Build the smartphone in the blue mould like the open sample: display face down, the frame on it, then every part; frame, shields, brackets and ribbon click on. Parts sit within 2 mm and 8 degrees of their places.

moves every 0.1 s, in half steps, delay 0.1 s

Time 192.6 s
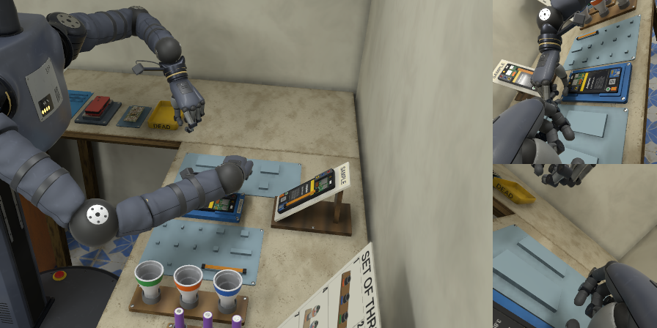C533 R498704534506592539512460591009t518530606i518564608m506544574r490540566l478539559e433667446 L464682566501600500443501582012t517472606i517434608m506457574r490460566l479461560e418637660

hold
Rt499497502
Rt499496502
hold
hold
hold
hold
Rt499496502
hold
hold
hold
hold
hold
hold
Rt499496501
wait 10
Rt499496501
hold
hold
R500516500t499496501
R500510500t499496500e498502499
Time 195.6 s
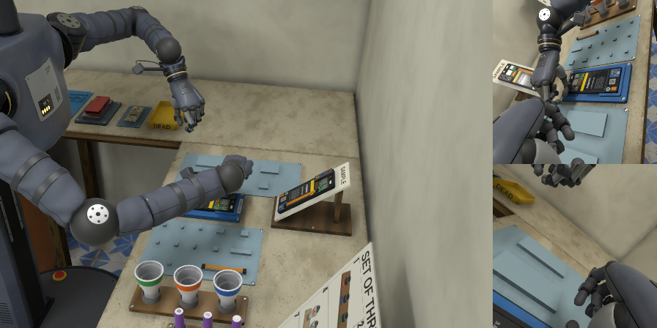C533 R498704534506592539512461591010t517529606i518564608m506544574r490540566l478539559e433667446 L464682567501600500443501582012t517472606i517434608m506457574r490460566l479461560e418637660

R501500498e499496494
R501488496t500500501i500497500
R499474482500500500500t500502501
R498466460497500500500t501504501
R497474432492500501500t501503500
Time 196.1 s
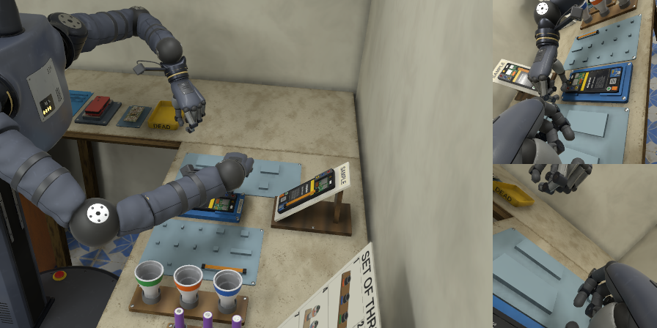C533 R498699529505592538512462592008t517530607i518562608m506544574r490540566l478539559e433663441 L464682567500600500443501582012t517472606i517434608m506457574r490460566l479461560e418637660

R496484411488500503500t500502499i500497499m500500499r500500499
R499492398482500504500t500502500i500499500m501500500r499500500e484468446
R499496395480500502500t500500499i500498499e484466449
R497498394480500502500t500503499i500496498m500500498r500500498l501501499e484466452
R497500394479500504500t500501500i500501500m499500500r500500501l500500501
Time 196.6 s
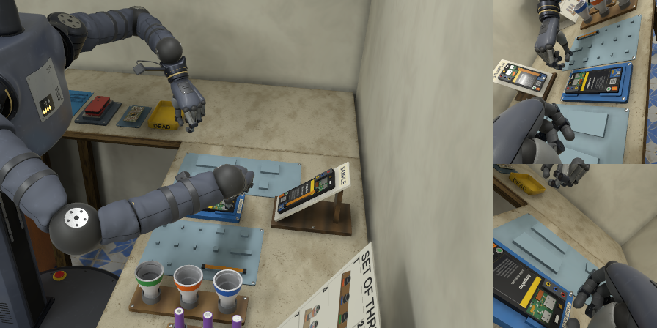C533 R498697502504597523513477596004t518533606i518559607m507544574r490540565l479539559e429656427 L464682566500600500443500582012t517472606i517434608m506457574r490460566l479461560e418636660

R498500392479500504500i500502501r500500501
R497500394479500504500l500500501
R497500394479500504500m500500501
R499504395482500504500
R498518402486498502500e486484479
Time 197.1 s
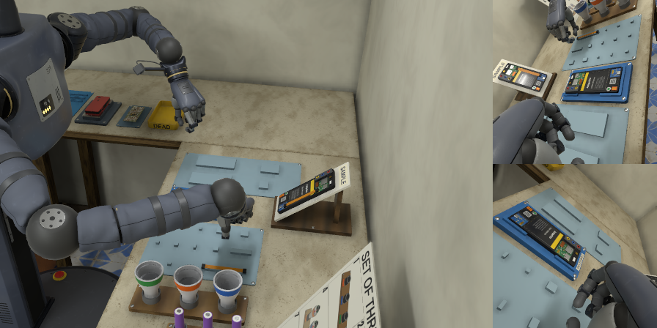C533 R497697472501600505513495599004t518533606i518561608m506544574r490540566l479539560e424650419 L464682566500600500443501582012t517472606i517434608m506457574r490460566l479461560e418637660

R499532413490500503500
R499536443494500501500
R499534476497500500500
R499520494
hold
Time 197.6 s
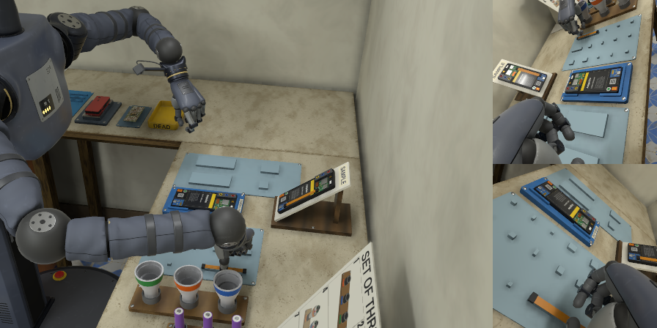C533 R497705459500600500513500599004t518533606i518561608m506544574r490540566l479539560e421650417 L464682566500600500443500582012t517472606i517434608m506457574r490460566l479461560e418637660

hold
hold
R496508502
R495516503
R495524503
R496524502
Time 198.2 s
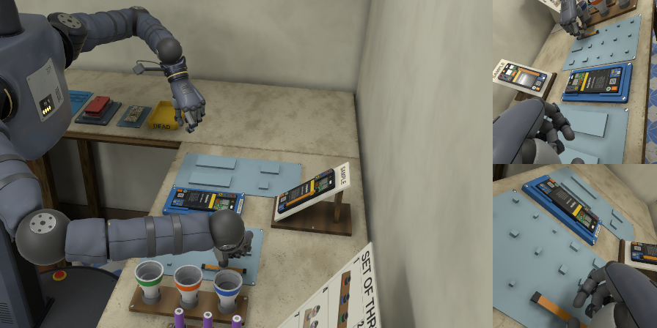C533 R496707459500600500513500599004t518533606i518561608m506544574r490540566l479539560e421652417 L464682566500600500443500582012t517472606i517434608m506457574r490460566l479461560e418637660

R498518499
R500510500
hold
R500500500
Rt500504500i500495500
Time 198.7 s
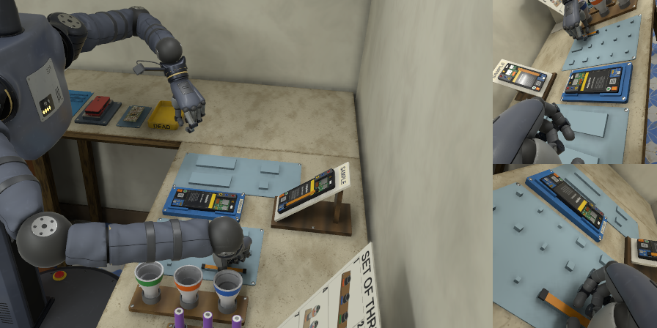C533 R496711460500600500513500599004t518533606i518561608m506544574r490540566l479539560e421653417 L464682566500600500443500582012t517472606i517434608m506457574r490460566l479461560e418637660

Rt500505500
Rt500504500i500494500
Rt500499500
Rt500499499i500497498m500500499r500500499
Rt501501498i501496497m500500497r500500497l501500497
